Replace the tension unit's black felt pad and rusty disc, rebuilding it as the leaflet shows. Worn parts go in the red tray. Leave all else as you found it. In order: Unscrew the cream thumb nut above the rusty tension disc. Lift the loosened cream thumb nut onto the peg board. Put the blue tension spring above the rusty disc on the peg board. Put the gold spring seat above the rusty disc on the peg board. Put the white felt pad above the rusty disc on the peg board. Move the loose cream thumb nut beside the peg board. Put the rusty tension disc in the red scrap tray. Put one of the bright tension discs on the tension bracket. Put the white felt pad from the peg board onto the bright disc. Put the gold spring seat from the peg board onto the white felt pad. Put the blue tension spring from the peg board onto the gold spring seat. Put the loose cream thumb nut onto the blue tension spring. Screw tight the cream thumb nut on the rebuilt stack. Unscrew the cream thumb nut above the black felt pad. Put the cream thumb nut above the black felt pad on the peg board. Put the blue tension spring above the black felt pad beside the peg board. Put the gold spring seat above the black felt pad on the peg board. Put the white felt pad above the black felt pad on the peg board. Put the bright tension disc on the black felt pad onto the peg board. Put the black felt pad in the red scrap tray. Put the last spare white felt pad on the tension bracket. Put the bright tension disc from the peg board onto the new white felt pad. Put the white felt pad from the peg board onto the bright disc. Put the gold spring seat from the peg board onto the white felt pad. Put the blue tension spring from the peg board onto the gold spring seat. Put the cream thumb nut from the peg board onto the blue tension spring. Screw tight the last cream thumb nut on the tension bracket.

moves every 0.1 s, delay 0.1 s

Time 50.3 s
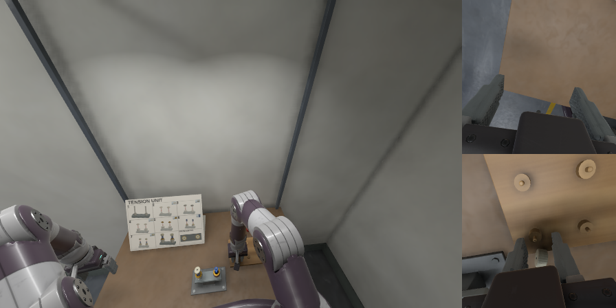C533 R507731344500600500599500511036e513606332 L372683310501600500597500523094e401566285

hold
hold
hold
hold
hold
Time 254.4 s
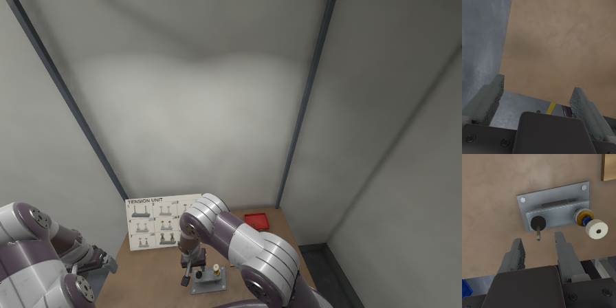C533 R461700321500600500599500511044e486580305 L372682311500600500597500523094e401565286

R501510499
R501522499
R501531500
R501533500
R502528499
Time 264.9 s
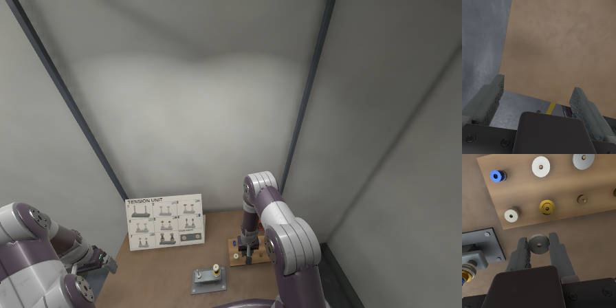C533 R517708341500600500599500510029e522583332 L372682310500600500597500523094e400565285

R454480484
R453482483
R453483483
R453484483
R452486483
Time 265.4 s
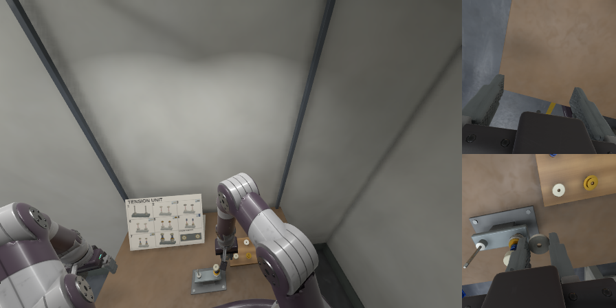C533 R492698332500600500599500511029e505575318 L372682310501600500597500523094e401565286

R452488482
R452490482
R454493482
R462496485
R473497490500500501500
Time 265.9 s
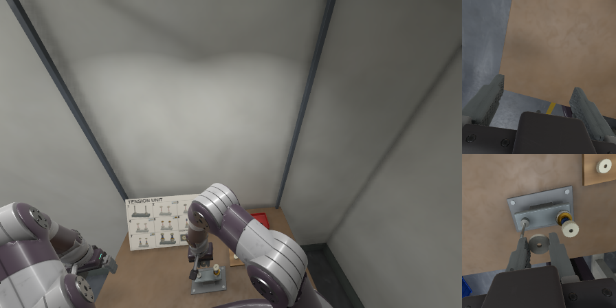C533 R467693323500600500599500511029e492573306 L372682311501600500597500523094e401565286

R486499494
hold
hold
hold
R501509500
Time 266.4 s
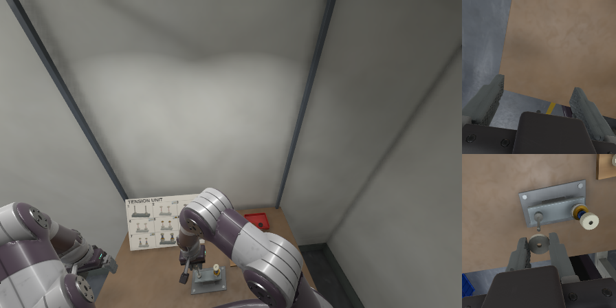C533 R461693321500600500599500510029e488574303 L372682311501600500597500523094e401565286

R501519500
R501522500
R501518499
R501513499
R502508499
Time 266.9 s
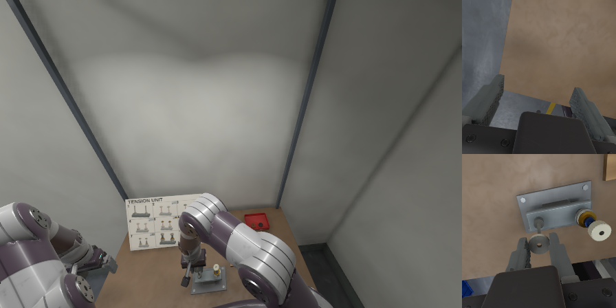C533 R461702321500600500599500510029e485581305 L372682310501600500597500523094e401565286

R502504499
hold
hold
hold
R501508499
R501518499
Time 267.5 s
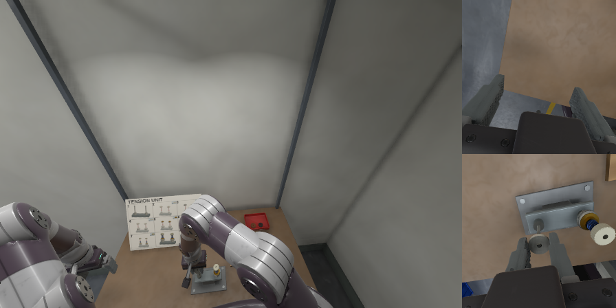C533 R461704321500600500599500510029e485583306 L372682311501600500597500523094e401565286

R501525499
R501526500
R502522499
R502515499500500500514
R502507499501500500511
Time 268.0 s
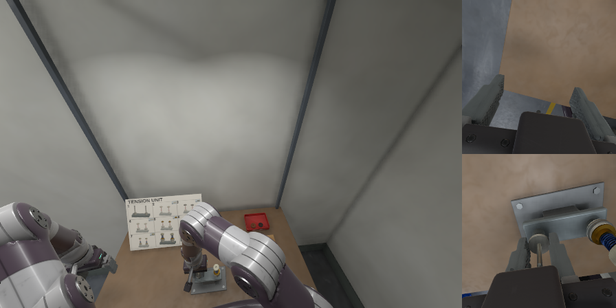C533 R461716321500600500599500510029e481593308 L372682310501600500597500523094e401565286

R501502499
hold
hold
hold
R501485500
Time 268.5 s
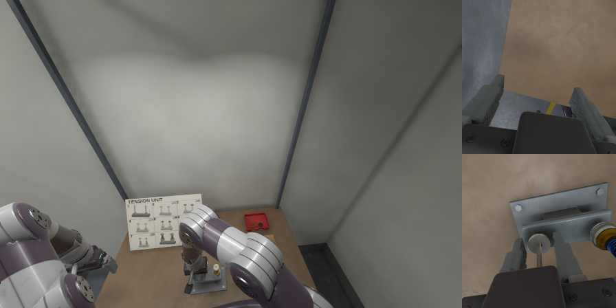C533 R461718321500600500599500510040e481595308 L372682311501600500597500523094e401565286

R501470500
R501458499
R504456500
R518464509
R534477519499500500503
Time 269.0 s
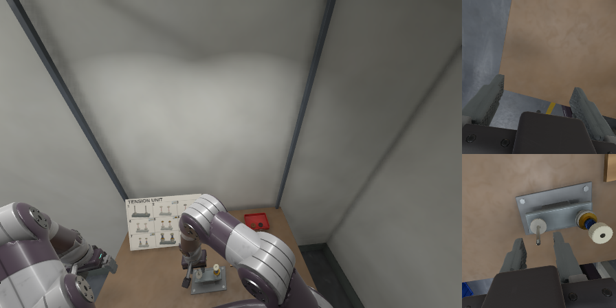C533 R462701322499600501599500511040e485582306 L372682311501600500597499523094e401565286

R544490525
R548499526
R549504526
R548506526500500499505
R548509526
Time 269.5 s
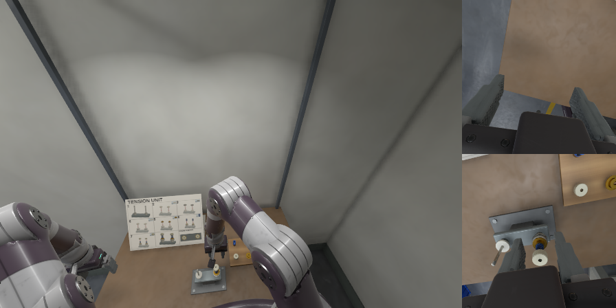C533 R485699335499600500599501511048e500576316 L372682310501600500597500523094e401565285

R548512526
R547514526
R547516525
R546519525
R545521524
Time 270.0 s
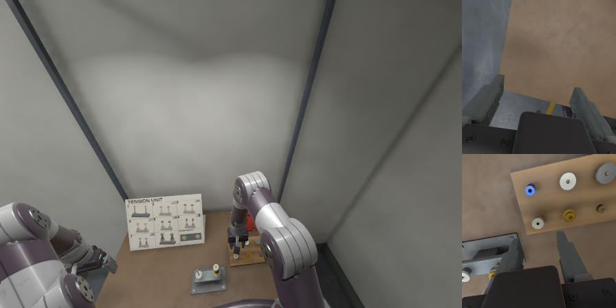C533 R509706350499600499599501511048e516582329 L372682310501600500597500523094e400565285

R544522524
R544524524
R543527523
R540528521
R532524517
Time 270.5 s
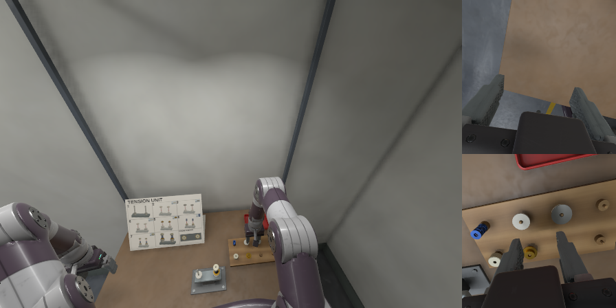C533 R531720363500600499599501511048e533595339 L372682310501600500597500523094e400565285

R522517512
R512509505
hold
hold
hold
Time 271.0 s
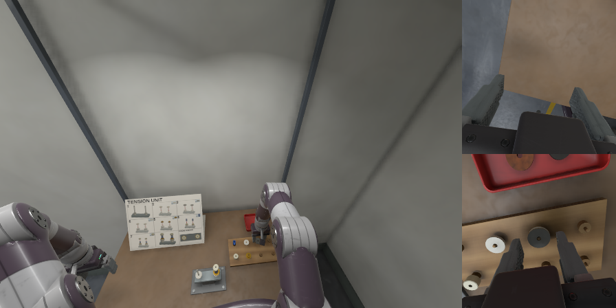C533 R539726367500600500599500511048e540604342 L372682310500600500597500523094e400565285

R501506500
R501512500
R501512499
R500508499
R500504499
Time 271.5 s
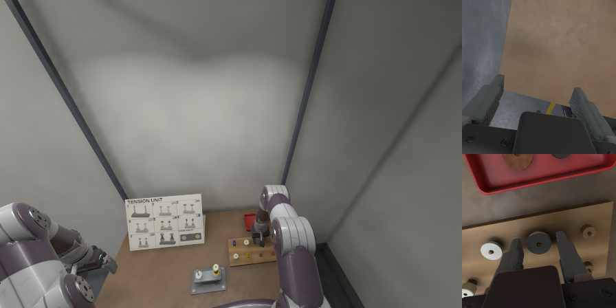C533 R539730367500600500599500511048e540608342 L372682310500600500597500523094e400565285

hold
hold
R501499499500500500479
hold
hold
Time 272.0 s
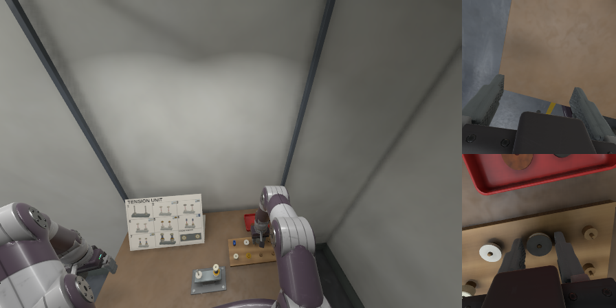C533 R539731367500600500599500510033e540609342 L372682310500600500597500523094e400565285

hold
hold
R500499500500500501493
R500499500500500501504
R501499499
hold
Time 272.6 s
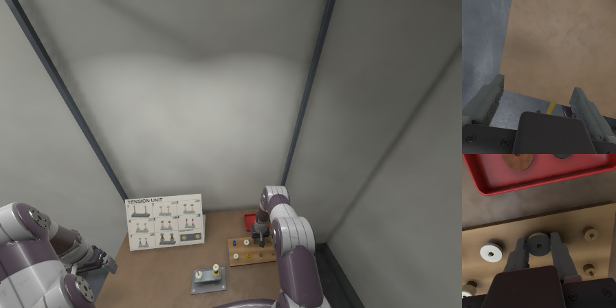C533 R539731367500600500599501511033e540609342 L372682310500600500597500523094e400565285

hold
hold
R500488499
R498477498
R489470493
R478470486
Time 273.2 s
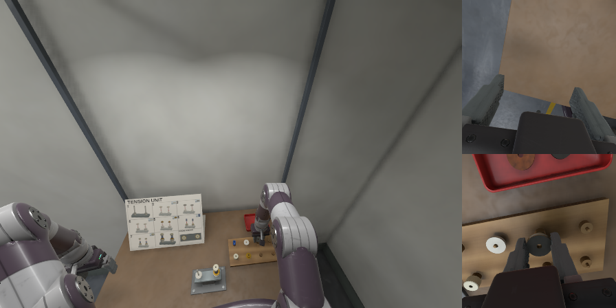C533 R538725367500600500599500510033e540604341 L372682310500600500597500523094e400565285

R467472480
R460474476500500500500
R457476473
R456478473
R456480473
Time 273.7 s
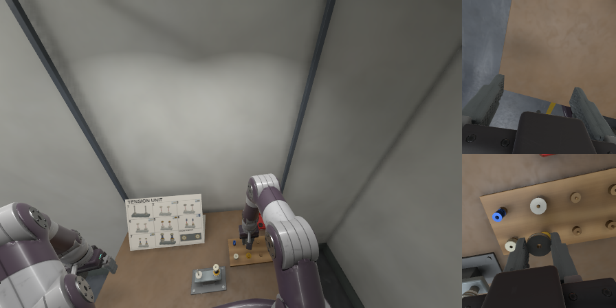C533 R519711355500600501599500510033e526589335 L372682310501600500597500523094e400565285

R456481473
R456481473
R455482473
R455483473
R455484472
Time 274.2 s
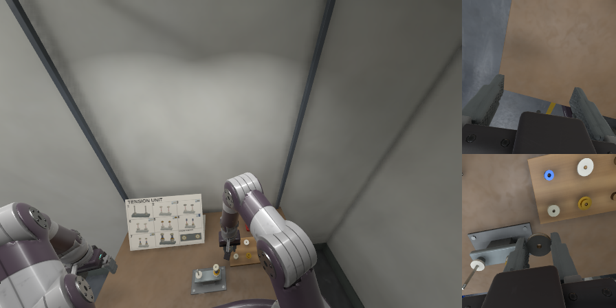C533 R495701341500600501599500510033e509579323 L372682310501600500597500523094e400565286

R454485472
R454487472
R454488473
R455489474
R464491478
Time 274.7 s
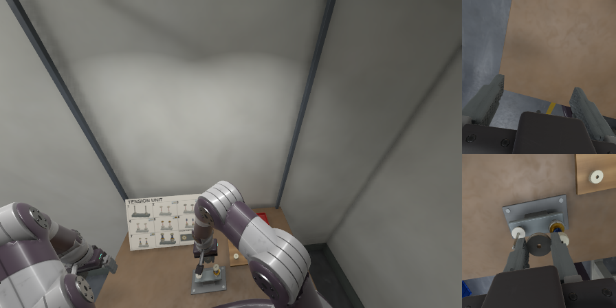C533 R471694327500600501599500510033e495574309 L372682310501600500597500523094e401565286

R474494484
R487497491
R496499496500499500500
hold
R501499499500500500500
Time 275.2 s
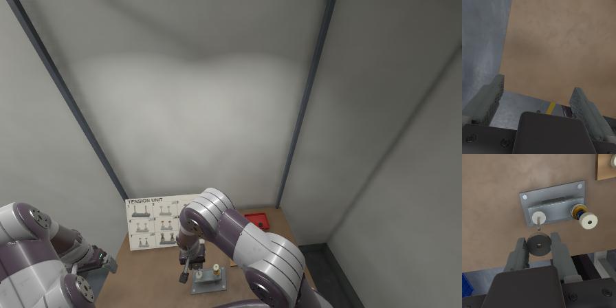C533 R461692321500600500599500511033e489574303 L372682311501600500597500523094e401565286

R501501499
R501510499
R501520499
R501522499
R502520499
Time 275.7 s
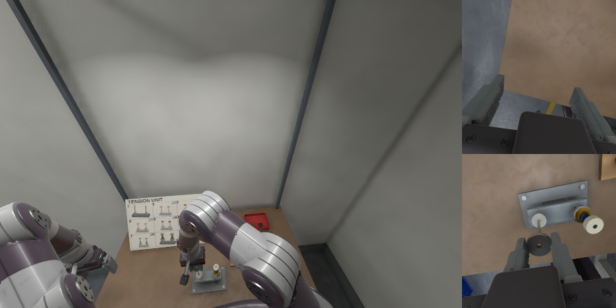C533 R461698321500600500599500511033e487577304 L372682311501600500597500523094e401565286

R502515499
R501509499
R501504499
hold
hold
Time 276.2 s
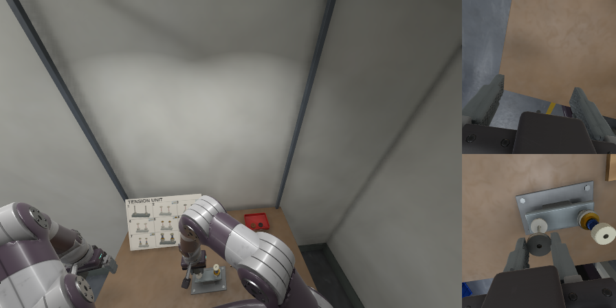C533 R461704321500600500599500511033e485583306 L372682310501600500597500523094e401565286

hold
R501507500
R501516500
R501523499
R501524499
R502520499
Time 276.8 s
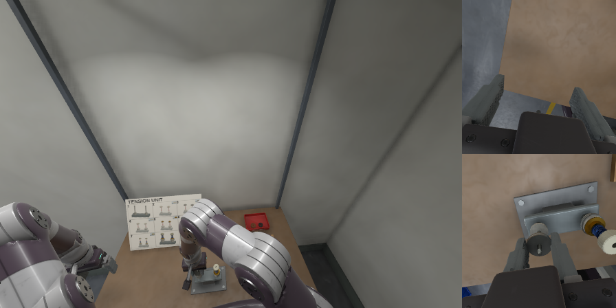C533 R461711321500600500599500511033e483589307 L372682311501600500597500523094e401565286

R502513499500500501514
R502506499500500501511
hold
hold
hold
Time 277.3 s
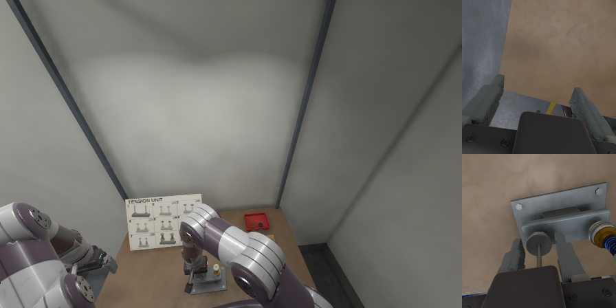C533 R461717321500600500599500511044e481594308 L372682310501600500597500523094e401565286

hold
R500486500
R500472499
R501462499
R504459501
R516465510500500499500
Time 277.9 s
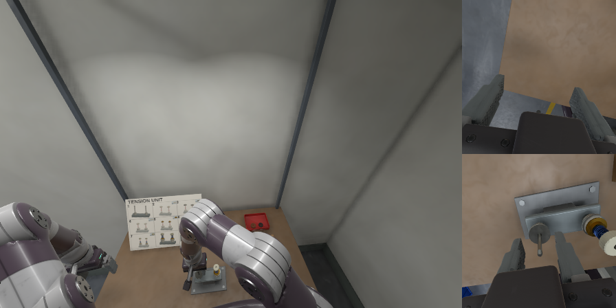C533 R461707321499600500599501511044e484586306 L372682310501600500597499523094e401565286

R530477520
R540490527
R544498530
R545505531
R544509530
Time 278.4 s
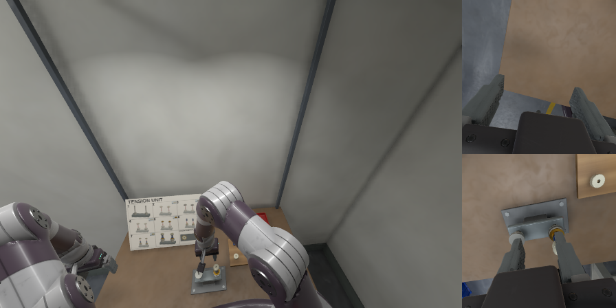C533 R476697332499600500599501511044e496576313 L372682311501600500597499523094e401565286

R543513529
R543516528
R542520528
R541523528
R540526527
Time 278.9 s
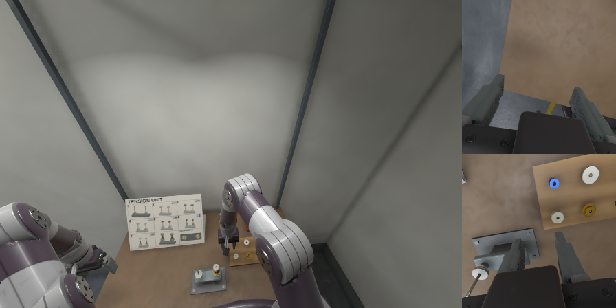C533 R498705348500600500599500511044e510583327 L372682310501600500597499523094e401565286

R538528526
R536530524501500500500
R534531522
R527527517
R519520512
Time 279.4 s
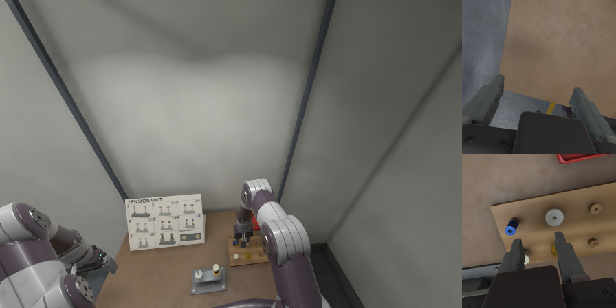C533 R517720362499600499599501511044e523598338 L372682310501600500597500523094e400565285

R510510506
R504503501
hold
hold
R501505499
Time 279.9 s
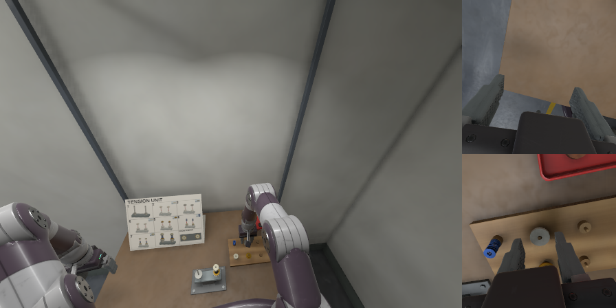C533 R521726365500600500599500511044e527604340 L372682310501600500597500523094e400565285

R502510499
R502511499
R501508499
hold
hold
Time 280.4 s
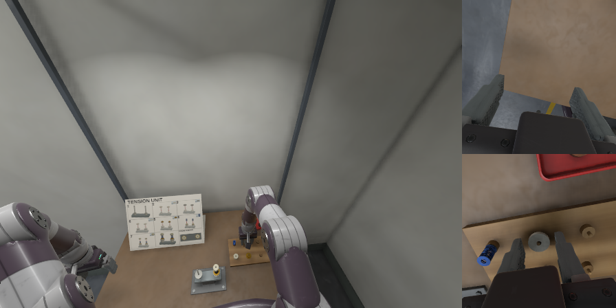C533 R522730365500600500599500511044e527608341 L372682310500600500597500523094e400565285

R501499499500500500479
hold
R501500500
hold
R501500500500500500493
R501500499500500500504
hold
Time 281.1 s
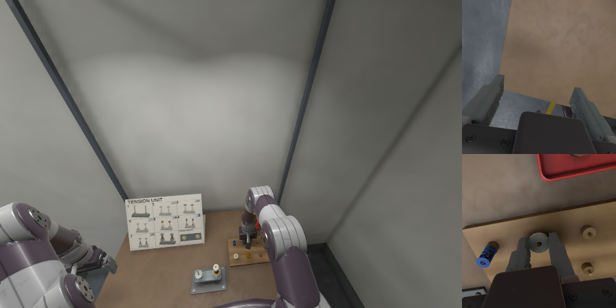C533 R522730365500600500599500511029e527608341 L372682310501600500597500523094e400565285

hold
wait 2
R501489499
R499478498
R491470493
R482468486
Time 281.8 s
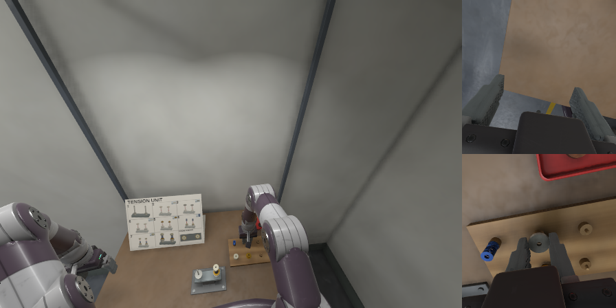C533 R521726365500600500599500511029e527604340 L372682310501600500597500523094e400565285

R473468479
R467469475
R463471473
R462474471
R461476470
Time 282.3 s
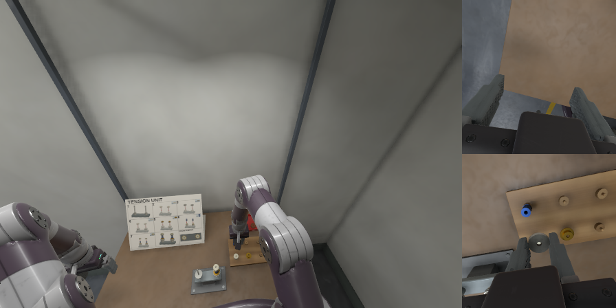C533 R507710355501600501599499511029e516587331 L372682310501600500597500523094e400565285

R461478470
R460479470
R459481470
R459483469
R458485469
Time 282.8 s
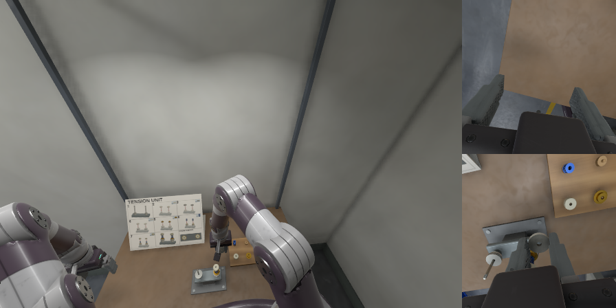C533 R486698339501600501599499511029e502577318 L372682310501600500597500523094e401565286

R458488469
R459491470
R467494474
R476497481
R488499490
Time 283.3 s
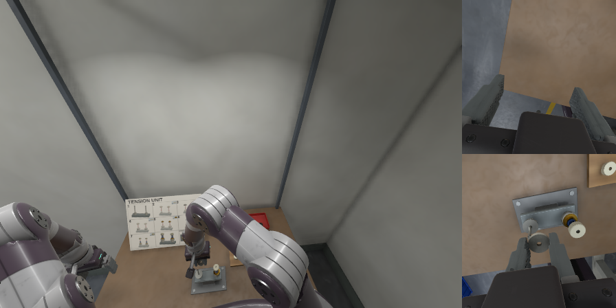C533 R465693324501600500599499511029e491574305 L372682311501600500597500523094e401565286

hold
R500499499
hold
R501501499
R502510499
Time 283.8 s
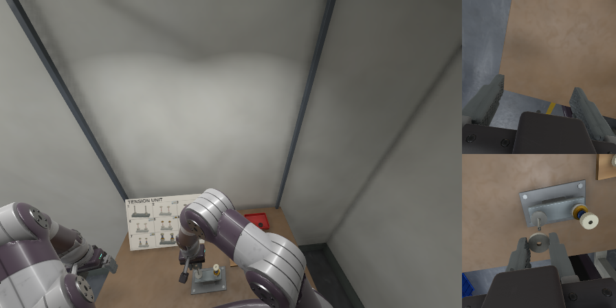C533 R461692321500600500599500511029e489574303 L372682311500600500597500523094e401565286

R502518499
R502521499
R501519499
R501513499
R502508499
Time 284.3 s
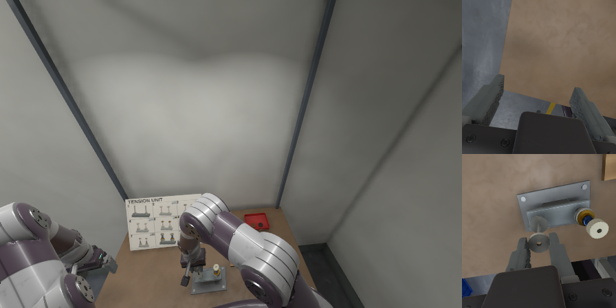C533 R461701321500600499599500511029e486581305 L372682311501600500597500523094e401565286

R502504499
hold
hold
R501506499
R501514499
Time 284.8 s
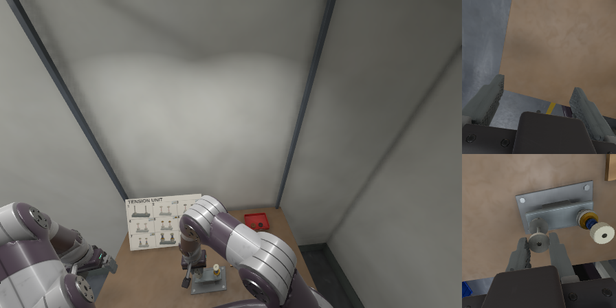C533 R461704321500600500599500511029e485583306 L372682311501600500597500523094e401565286

R501520499
R501521500
R502517499
R502511499501500500514
R501505499501500500511
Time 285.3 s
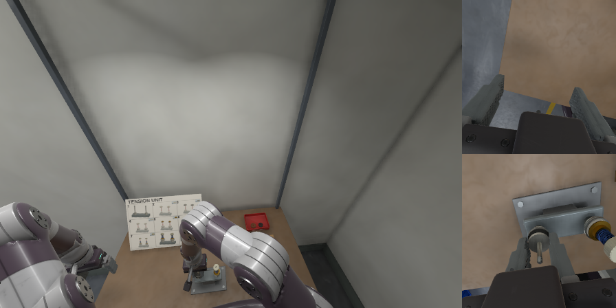C533 R461713321500600500599500511029e483591307 L372682310501600500597500523094e401565286

hold
hold
hold
hold
R501488499
R501476499
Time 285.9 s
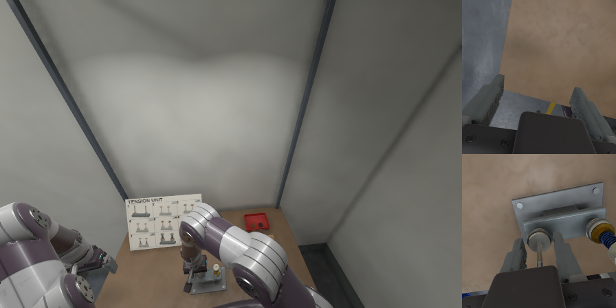C533 R461715321500600500599500511040e482592307 L372682311501600500597500523094e401565286

R501467499
R504465500
R516468506
R530475512499500500497
R540486517
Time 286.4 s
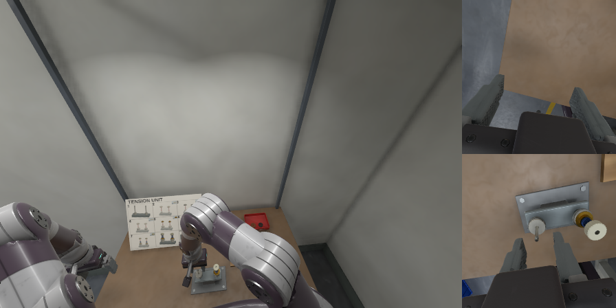C533 R464699322500600501599500511040e488579305 L372682311501600500597499523094e401565286

R546495519e523490520 Le500501501
R548503519
R548508519500500499497
R547513518
R546517517
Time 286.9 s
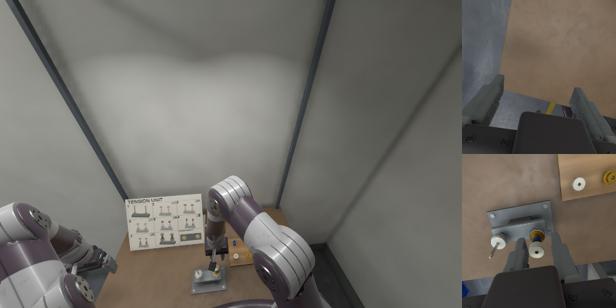C533 R486697332499600499599501511034e501574315 L372682310501600500597499523094e401565286

R544522517
R542525517
R541528516
R539531515
R536533514
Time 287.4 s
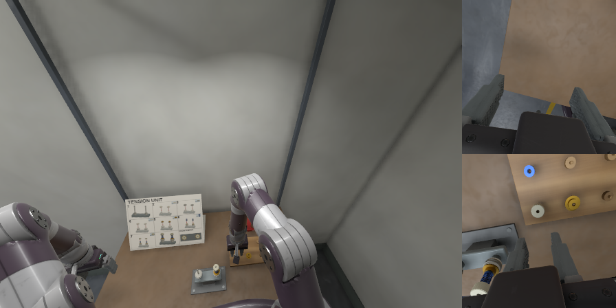C533 R508709342500600499599500511034e515584329 L372682310501600500597500523094e400565285

R533534513501501500500
R526529510
R517521506
R509510503
hold
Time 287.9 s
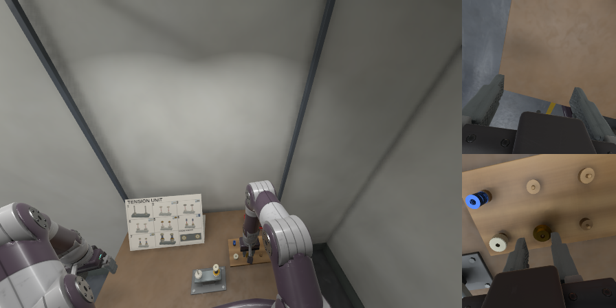C533 R522725348500600500599500511034e525599337 L372682310500600500597500523094e400565285

hold
hold
R500505499
R501509499
R501509499
